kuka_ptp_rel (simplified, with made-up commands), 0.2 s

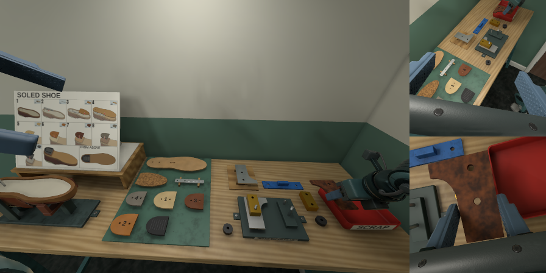R joints 66 70 -72 109 -114 65 31, 507 -328 114, 45 7 -89, 19 -98 1, 52. L joints 42 80 33 134 -50 89 4, 245 237 466, 56 -61 -56, -82 -53 -23, 110. Torso joints 463. Base. Camera 117 18 532, 83 17 -54, 21 -98 0

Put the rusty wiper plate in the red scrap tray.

R: PTP_REL {A1 -0.51, A2 0.94, A3 0.79, A4 -7.71, A5 5.22, A6 -2.31, A7 -10.07}
R: GRIP(41.7)
L: PTP_REL {A1 -0.01, A2 -0.06, A3 0.02, A4 -0.01, A5 -0.03, A6 0.05, A7 0.00}
